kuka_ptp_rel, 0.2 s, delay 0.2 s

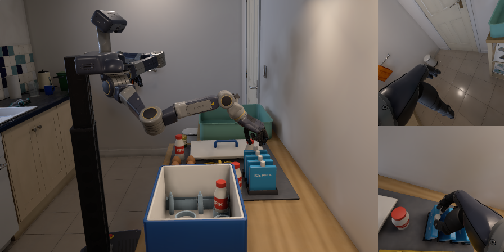R joints 56 70 -61 58 57 -61 24, 650 -455 158, 12 23 -97, 90 -43 0, 28, tips 15 25 124, 24 68 126, 6 68 126, -10 40 67, -22 39 60. L joints 41 103 84 99 -67 -97 -93, 162 628 273, 0 0 -100, -71 -71 0, 96, tips 15 12 123, 21 -106 124, 4 -106 125, -13 -107 122, -28 -104 102. Torso joints 640. Base. Camera 176 -1744 612, 14 95 -27, 99 -16 -4

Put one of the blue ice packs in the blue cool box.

R: PTP_REL {A1 -0.14, A2 -1.07, A3 -0.13, A4 -0.65, A5 -0.47, A6 1.15, A7 -0.56}
R: GRIP(22.7)
R: SET_thumb({thumb_x -0.2, thumb_y 3.6, thumb_z 0.3})
R: SET_index({index_x -0.8, index_y -6.5, index_z 0.5})
R: SET_middle({middle_x 0.0, middle_y -4.9, middle_z 0.0})
